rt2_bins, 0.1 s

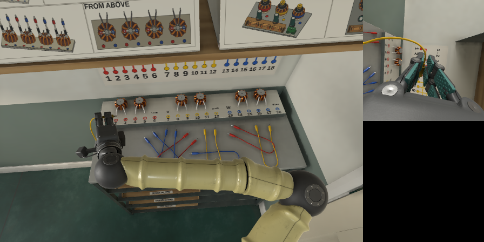R 631 110 380, 78 54 -31, 42 -9 90, 10. Base. Camera 302 -233 965, 53 13 -84, 20 -98 -3

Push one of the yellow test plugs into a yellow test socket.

0 129 127 117 136 135 112 239 128 128 128
